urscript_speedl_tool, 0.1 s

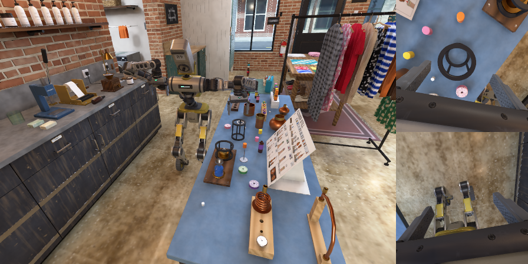R -299 470 1345, 0 100 0, -97 0 23, 110. L 245 559 1161, 1 99 -16, -100 0 -4, 110. Base. Camera 751, -2 51 86, 100 4 0

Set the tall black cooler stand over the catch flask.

speedl(in_tool([0.000, 0.000, 0.000, 0.00, 0.00, 0.00]), a=5) # right
rq_move(0) # right
speedl(in_tool([-0.027, -0.029, -0.016, -0.06, -0.01, -0.15]), a=5) # left
rq_move(0) # left
set_base([0.000, 0.000, 0.00])
